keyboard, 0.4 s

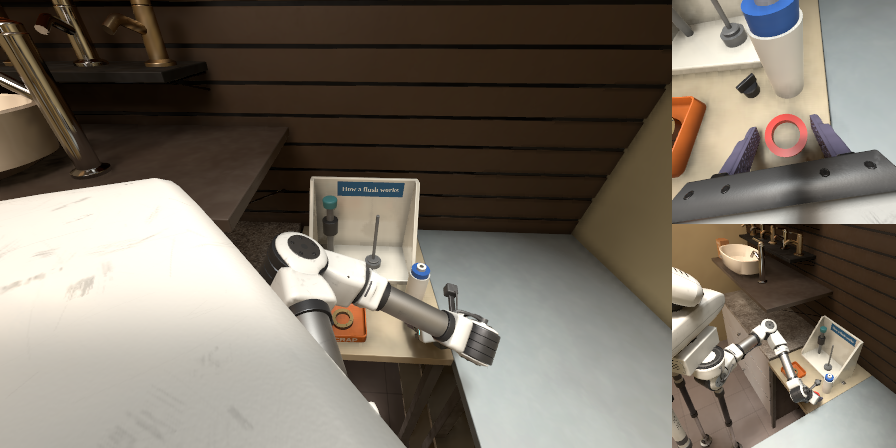R 226 619 425, -13 70 70, 99 1 17, 70. Base. Head 50 36. Camera 1492, 0 59 81, 100 0 0

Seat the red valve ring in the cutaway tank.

> d1 f5 x18
